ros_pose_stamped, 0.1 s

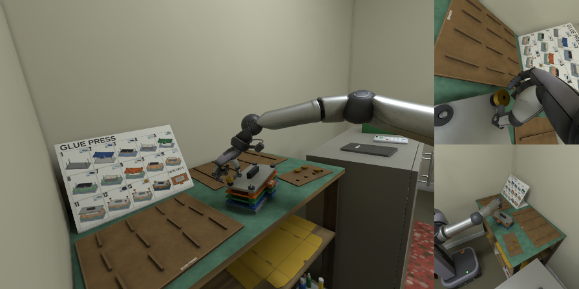R 619 47 93, 0 -1 -100, 57 82 -1, 20, tips 11 16 91, 14 61 92, 5 36 62, -8 34 55. Base. Camera 155 427 366, 77 -59 -24, -62 -78 -10
pose: {position: {x: 0.6189, y: 0.0467, z: 0.0925}, orientation: {x: 0.298, y: 0.954, z: -0.004, w: 0.000}}
gripper: {position: 0.0198}
thumb: {thumb_x: 0.0109, thumb_y: 0.0160, thumb_z: 0.0911}
index: {index_x: 0.0138, index_y: 0.0605, index_z: 0.0916}
middle: {middle_x: 0.0053, middle_y: 0.0363, middle_z: 0.0620}
ring: {ring_x: -0.0082, ring_y: 0.0338, ring_z: 0.0550}
base: {forward: 0.0000, left: 0.0000, turn_left: 0.000}

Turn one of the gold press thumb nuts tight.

pose: {position: {x: 0.5971, y: 0.0422, z: 0.0918}, orientation: {x: 0.298, y: 0.955, z: -0.002, w: 0.000}}
gripper: {position: 0.0173}
thumb: {thumb_x: 0.0140, thumb_y: 0.0181, thumb_z: 0.0910}
index: {index_x: 0.0143, index_y: 0.0602, index_z: 0.0918}
middle: {middle_x: 0.0053, middle_y: 0.0371, middle_z: 0.0612}
ring: {ring_x: -0.0081, ring_y: 0.0336, ring_z: 0.0545}
